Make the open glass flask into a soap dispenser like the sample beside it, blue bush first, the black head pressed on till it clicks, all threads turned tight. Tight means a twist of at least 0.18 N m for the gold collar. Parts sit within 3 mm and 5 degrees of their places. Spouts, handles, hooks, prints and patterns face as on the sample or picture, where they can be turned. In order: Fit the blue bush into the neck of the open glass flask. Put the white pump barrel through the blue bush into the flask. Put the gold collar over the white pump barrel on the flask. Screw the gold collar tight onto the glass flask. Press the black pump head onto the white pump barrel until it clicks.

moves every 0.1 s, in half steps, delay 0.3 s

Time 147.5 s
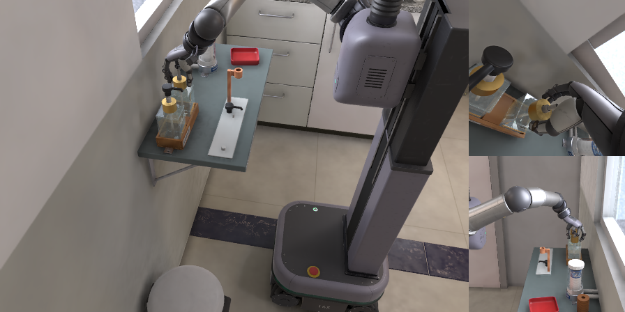C545 R463655476502600498408503538046t512510605i520569605m505568605r492534553e529595528

R501500502497394503500
R500500503497414503500
R500500503498446501500
R501502504500472503500
hold
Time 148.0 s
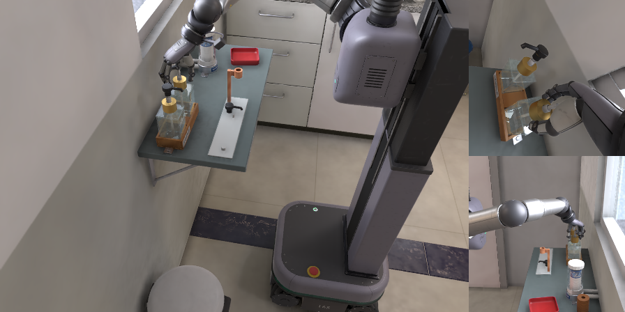C545 R463655476502600498411501455046t513510605i520569605m505569605r492534555e533602545

hold
hold
Rt500504500i500496500m500496500
Rt500512500i500488500m500488500
Rt500505500i499498500m500498500
Ri500498500m500498500
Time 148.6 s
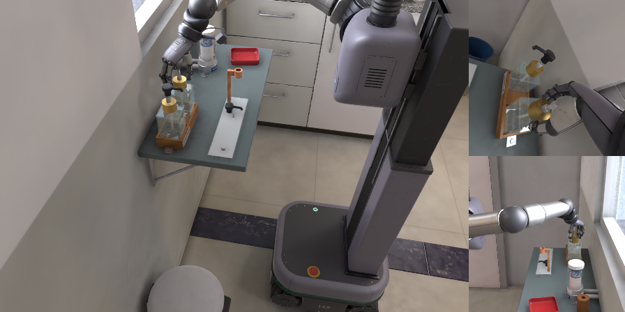C545 R463655476501600498420500440046t513510605i520569605m505568605r492534555e533607548

Rt500502499i499497499m500498499
Rt501508499i500493499m500494499r500500499
Rt501514497i499491498m500492498r500500498
Rt501515497m500492498
R504500502500504500500i499492499r500500498
R503500500502526499500r500500498
R503500500500554497500r500500498
R503502500502586499500r500500498e490450453
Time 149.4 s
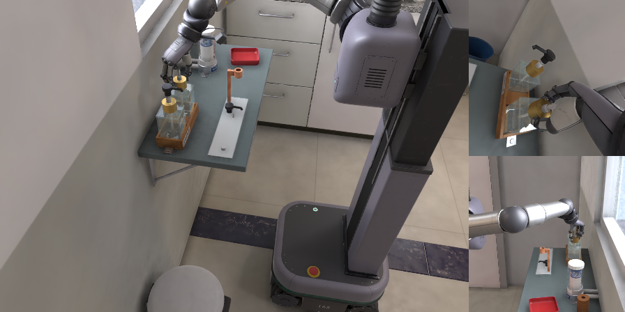C545 R463655476501600498420500440030t513518604i520561605m506561605r492534554e533607548

R503502503502610499500
R503502503503626497500r500500498
R501502502503636497500
R500502503503640497500
R500502503503640500500t503514497m499493498r500501498
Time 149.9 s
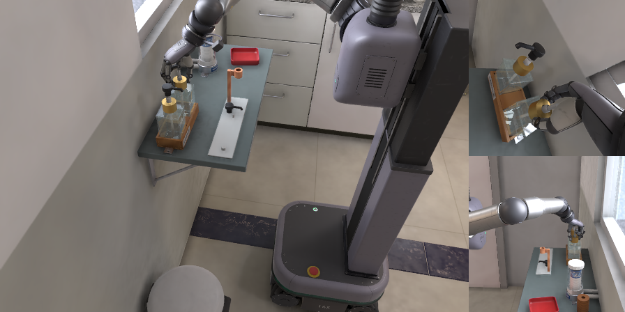C545 R463655476502600498405502470030t512518604i520560606m506561605r492534551e533600543

R503502503503638500500
R504502502503636497500
R504502502503620497500
R504502502502596499500r500501499
R504502502502558499500
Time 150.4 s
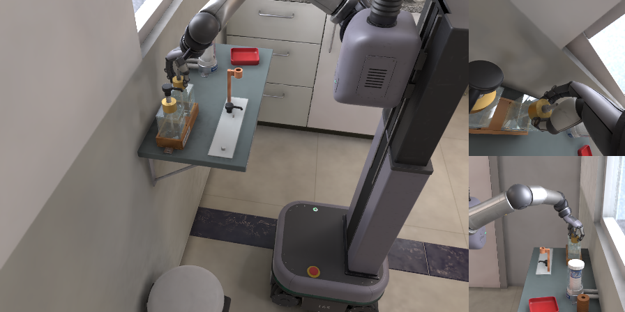C545 R463655476502600498431503573030t512517604i520560606m505560605r492535548e527594520

R505502503500528500500
hold
hold
hold
R503500503500498500500t502512498i499494499m500495499
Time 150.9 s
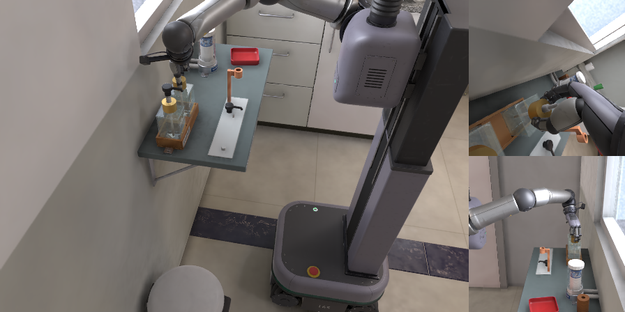C545 R463655476502600498489502599030t512517604i520560606m505560605r492536547e523602504

R503500503500496500500t501505499i500498499m500498499
R503502503500490500500t500499500i500501500m500501500
R503502503498480501500t500498500i500502500m500502500
R503502503498450501500t500497500i500503500m500503500
R503500503497416503500t500496500i500504500m500504500
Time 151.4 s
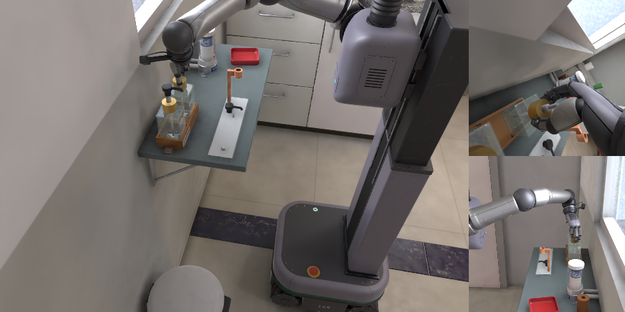C545 R463655476502600498488502599031t513517605i520561605m505561605r492536547e523601504

R503500503497390503500t500494500i500507500m500507500r500499503
R504500505497382503500m500505500r500498505
R504500502497380503500t500497500i499503500r500498506
R504500502497380503500r500499505e520504589
R504502502497380503500r500499504
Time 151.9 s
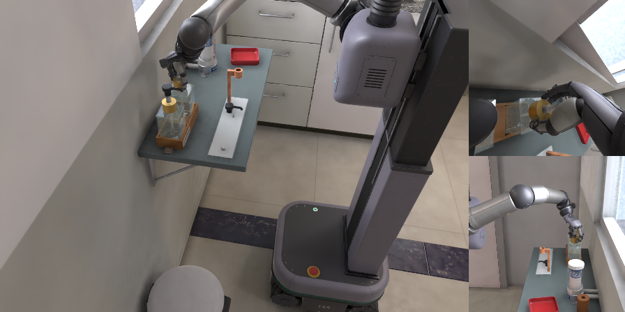C545 R463655476502600498441503581043t512512605i521567606m505567605r492536548e526596515

R503502503497380503500
R503502503497380503500m501500500
R501500502497382503500
R501500502497394503500
R500500503498414504500
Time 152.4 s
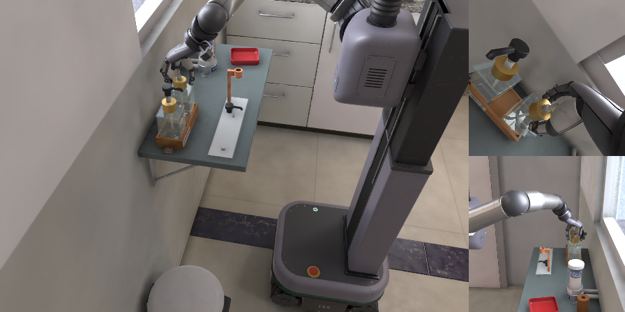C545 R463655476502600498400502503046t512510605i520569605m505569605r492533555e531596537

R500502503500444503500
hold
hold
R503500503
hold
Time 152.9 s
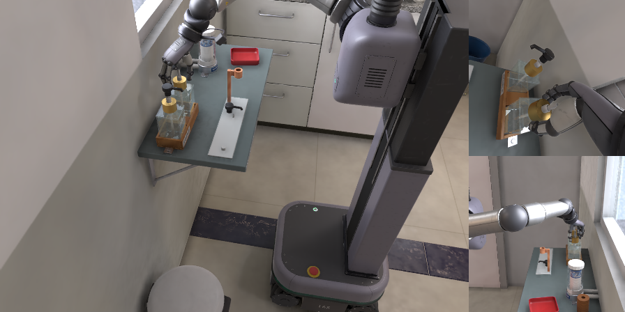C545 R463655476502600498419500441046t512510605i520569605m506568605r492533555e533606547

Rt500504500i500496500m500496500
Rt500512500i500488500m500488500
Rt500509500i500491500m500491500
Rt501505499i500498499m500498499
Rt501508498i500498499m499498498r500500498
Rt501514497i499495499m499495498
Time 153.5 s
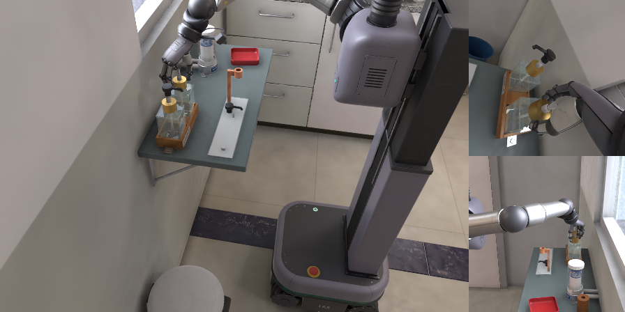C545 R463655476502600498420500440039t512513605i520565606m506565605r492533555e533606547

R504500502500504500500t501513497r500500497
R503500500500526500500t501513498i499492499m500493499
R503500500500552500500m500492498r500500498
R503502500502586499500r500500498e490450453
R503502503503610497500m500493498r500500498
R501502502503628497500
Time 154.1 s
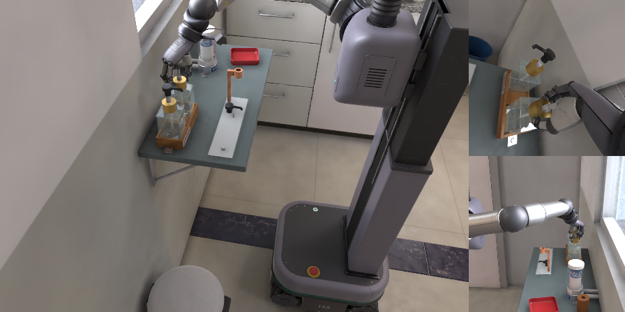C545 R463655476502600498418501443030t512518604i520562605m505561605r492533552e533606547

R500502503502636499500t501514497r500500498
R500502503502638499500
R501502504502640499500
R503502503503638497500t502514497m500494499r500501499
R503502503503636497500
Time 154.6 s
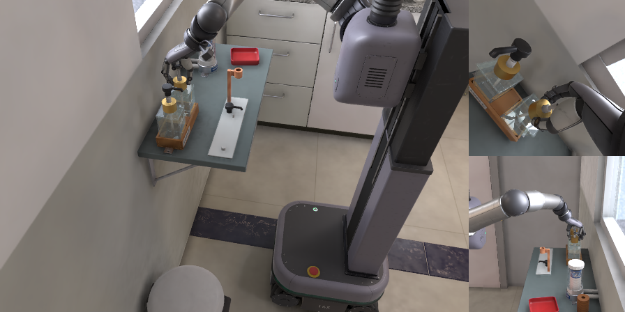C545 R463656476503600499400503508030t512518605i520561605m505560605r492533550e531595534

R504502502503618497500
R504502502503596500500
R505502503503560500500m500494498r500501499
hold
R503502503500508500500
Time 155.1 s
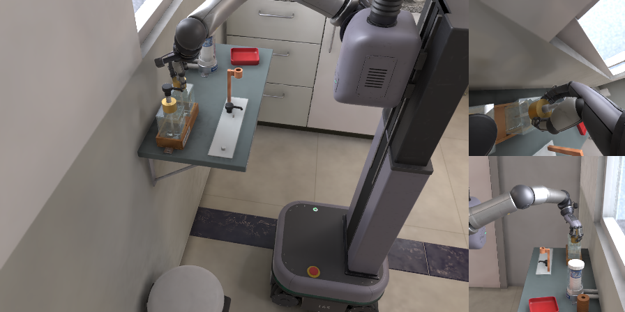C545 R463656476502600498464503593030t512518605i520561605m505560605r492534548e524598510

hold
hold
R503502503500498500500t502511498i499495499m500495499r500501499
R503502503500496500500t501504500i500498500m500498500r500501500
R503502503500490500500t500499500i500501500m500501500r500499500
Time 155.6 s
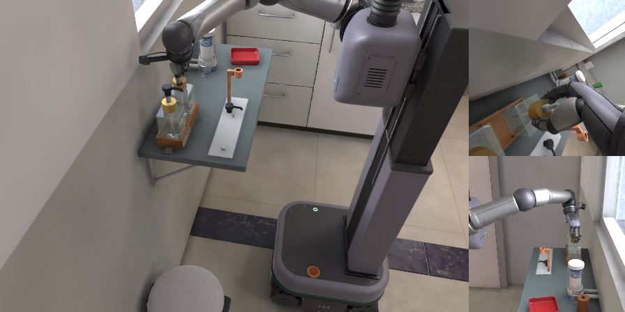C545 R463656476502600498490502599030t512518604i520561605m505560605r492535547e523602504

R503502503498480501500t500498500i500502500m500502500r500499501
R503502503498448501500t500497500i500503500m500503500
R503502503498416501500t500496500i500504500m500504500
R504500505498390501500t500494500i500506500m500506500r500499503
R505500503497382503500t501495500r500499505
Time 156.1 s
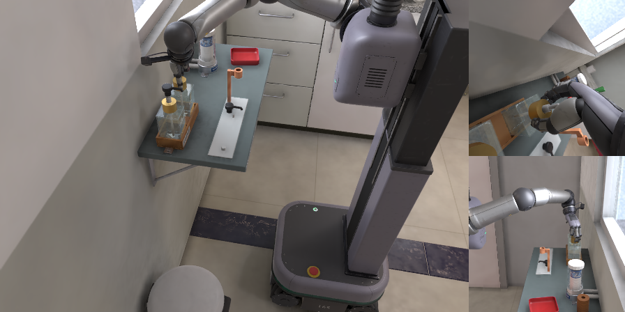C545 R463656476502600498482502598034t512516605i520562605m505562605r492535548e523601505

R505500503496380501500t501497500
R504500502496380501500r500500505
R504500502497380503500r500500503
R503500503497380503500
R503502503497380503500r500500501
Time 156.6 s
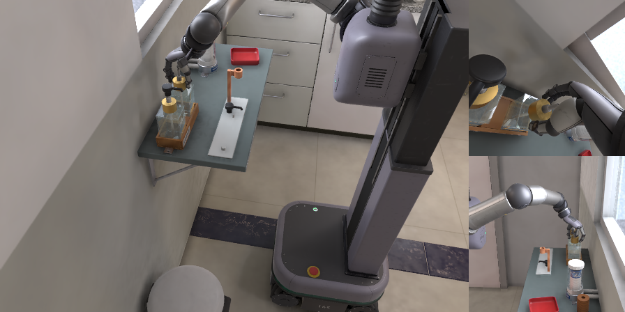C545 R463656476502600498416503554046t512510605i520568605m505569606r492534552e528593523

R501502502497382503500e507554560
R501502502497394503500
R500500503497414503500
R500500503497446503500
R503500503500472503500
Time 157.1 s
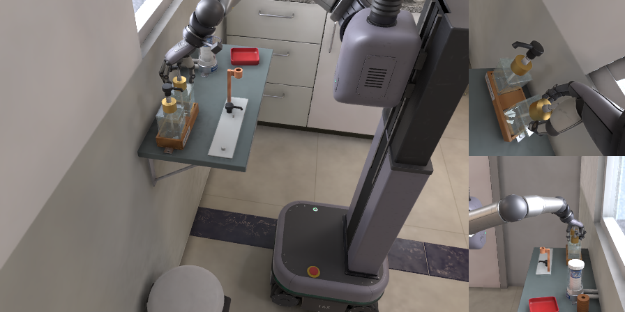C545 R463656476503600498405502468046t512510605i520568605m505569605r492534555e533599543

hold
R503500503
hold
Rt500504500i500496500m500496500
Rt500512500i500488500m500488500
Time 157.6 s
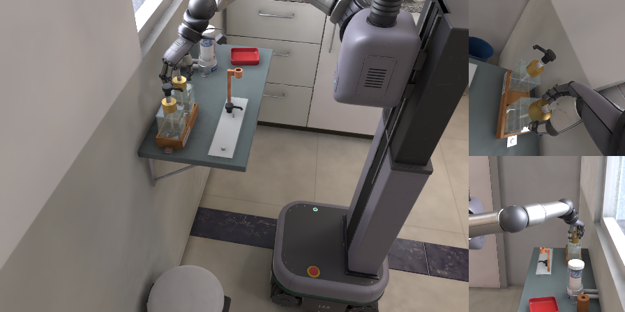C545 R463655476502600498420500440046t512510605i520568605m505569605r492534555e533606547

hold
Rt500504499i500498499m500498499
Rt501507498i499498499m500498498r500500498
Rt501513497i499495499m500496498
R503500503500504500500i499494499m500494498r500500497
R501500502500526500500t501513497i499492498m500493498
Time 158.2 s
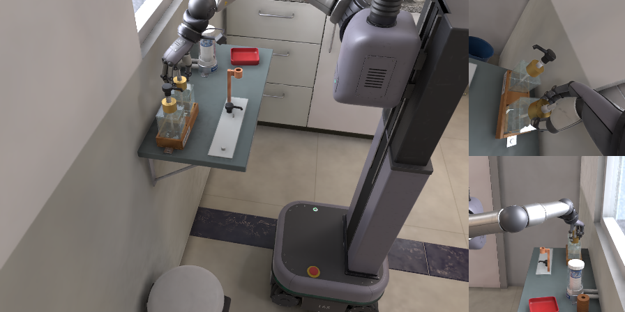C545 R463656476502600498420500440033t512516605i520562605m505561606r492534555e533606547

R503502500502554499500t501513497i499491498m500492498r500500498
R503502500502586499500r500500498
R504500502502610499500i499492499m500493499r500500498
R503500503502628499500t502514497r500500498e476448406
R501502502502636499500
R500502503502638499500r500500498
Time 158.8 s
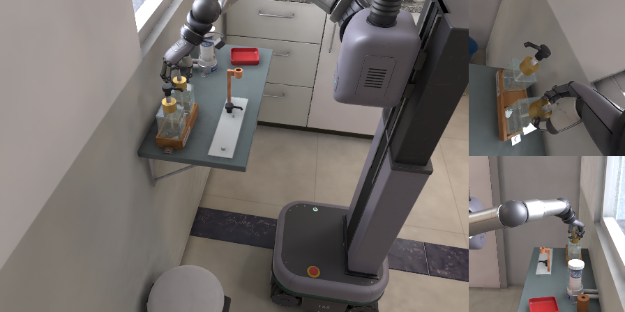C545 R463656476502600499407502462030t512518604i520561605m505560605r492534551e533601545

R501502504503638497500
R503502503503638497500
R504502502503636497500m500494498r500501499
R504502502502620499500
R504502502502596499500
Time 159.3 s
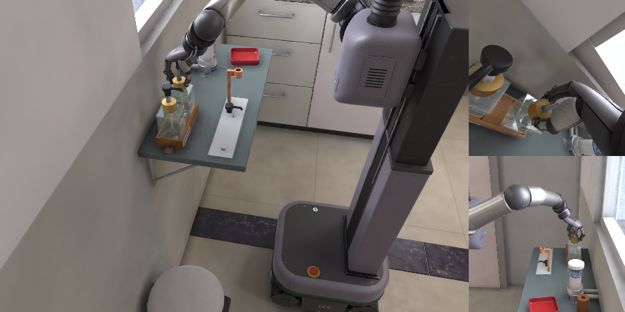C545 R463656476502600498418503556030t512518604i520561605m505560605r492534549e528593525

R504502502502560499500
Rr500501499
hold
hold
R504502505500500500500
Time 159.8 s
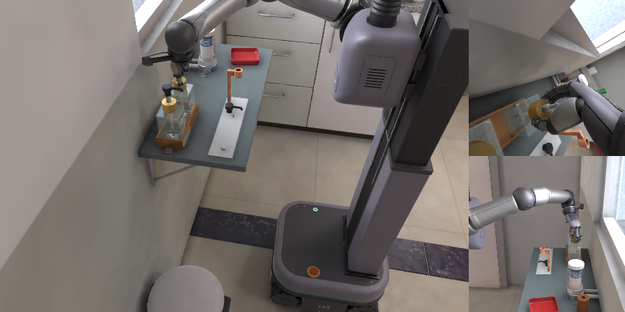C545 R463656476502600498486502599030t512518604i520561605m505560605r492535548e523601505

Rt502512498i499494499m500495499
R503502503500498500500t501504500i500498500m500498500
R503502503500496500500t500499500i500501500m500501500
R503502503498492501500t500498500i500502500m500502500
R503502503498484501500t500497500i500503500m500503500
R503500503498454501500t500496500i500504500m500504500
R503500503498418501500t501494500i500506500m500507500r500499503
